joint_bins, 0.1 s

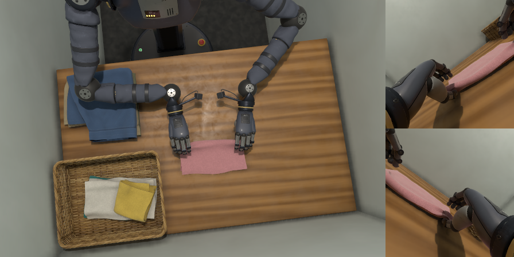R joints 52 18 -90 101 -27 -79 92, 576 28 35, 67 5 -74, 74 6 67, 38, tips 15 20 124, 21 74 125, 4 74 125, -13 74 121, -27 76 109. L joints 22 56 -48 110 -28 -32 86, 590 234 35, 65 -13 -75, -73 15 -67, 39, tips 15 -20 124, 21 -74 125, 4 -74 125, -13 -74 122, -27 -76 109. Torso joints 641. Base. Camera 617 47 1169, -9 1 -100, 13 99 0

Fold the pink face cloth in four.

128 128 128 128 128 128 128 105 128 128 128 128 128 128 128 128 128 128 128 128 128 128 128 128 128 128 128 128 128 128 105 128 128 128 128 128 128 128 128 128 128 128 128 128 128 128 128 128 128 128
